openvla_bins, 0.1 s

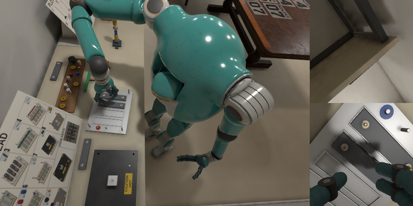R -240 -25 791, -11 50 86, 73 -54 41, 35, tips 0 -26 145, 12 25 146, -12 25 146. L 182 370 896, -90 19 -39, 44 37 -82, 126, tips 0 75 145, 12 -74 147, -12 -74 147. Base. Camera 1544, 12 -49 -86

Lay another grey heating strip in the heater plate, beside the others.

129 125 123 125 142 154 71 128 128 128 128 129 129 128 128 128 128 128 128 128 128 128 255 128 128 128 128 128 128 128 128 128 128 128 128
